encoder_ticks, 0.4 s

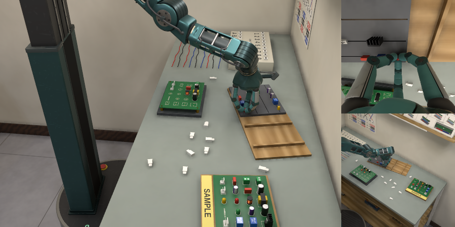R joints 26 45 32 41 -81 80, 567 -163 32, 0 0 -100, -43 -90 0, 4, tips 0 -11 152, 9 5 152, -9 5 152. Torso joints 742. Base. Camera 357 -1232 715, -4 84 -55, 100 2 -4
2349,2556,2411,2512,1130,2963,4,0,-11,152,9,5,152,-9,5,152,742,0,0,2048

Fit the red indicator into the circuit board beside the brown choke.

2350,2484,2652,2505,1002,3074,0,0,1,146,-6,-3,142,7,-4,142,742,0,0,2048
